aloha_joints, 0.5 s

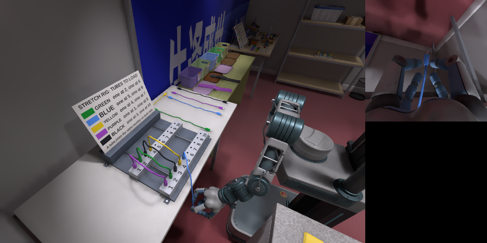R joints 26 -109 70 86 34 4 11, 455 370 683, 59 19 -79, 32 84 44, 34, tips 0 -26 157, 26 0 157, 0 27 157, -27 0 158. Torso joints 559. Base. Camera 384 711 1515, 31 -69 -66, -91 -42 1
[0.452, -1.895, 1.228, 1.500, 0.594, 0.076, 0.199, 0.21, 0.000, -0.026, 0.157, 0.026, 0.000, 0.157, 0.000, 0.027, 0.157, -0.027, 0.000, 0.158, 0.559, 0.000, 0.000, 0.000]

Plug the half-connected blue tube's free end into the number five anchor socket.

[0.430, -1.849, 1.275, 1.459, 0.586, 0.057, 0.185, 0.21, 0.000, -0.026, 0.157, 0.026, 0.000, 0.157, 0.000, 0.027, 0.158, -0.026, 0.000, 0.158, 0.559, 0.000, 0.000, 0.000]
